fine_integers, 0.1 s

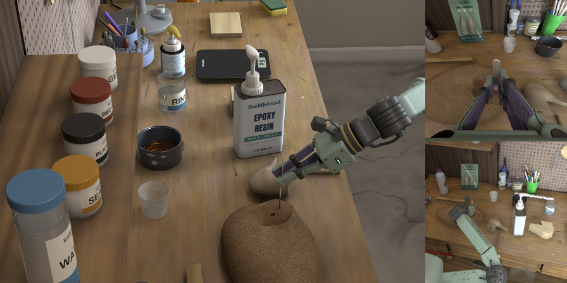R 729 -102 1049, 81 -2 -59, -3 -100 -1, 8. Base. Camera 952 1031 1980, -5 -80 -59, -100 7 0
72908,-10238,104902,27929,-399,14253,831,0,0,0

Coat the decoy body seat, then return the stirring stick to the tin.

72985,-9140,104702,27937,-397,14191,0,7,-1,0
